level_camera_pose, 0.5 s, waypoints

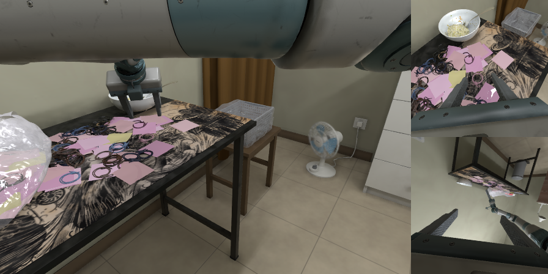R 470 152 779, -100 7 1, -1 6 -100, 128. L -189 279 715, -6 81 58, 99 -3 13, 72. Camera 1136, -1 46 89, 100 2 0
R618538445400507501499506400128 L453570429494581558599497513072

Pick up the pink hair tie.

L449579433493582557599500512069
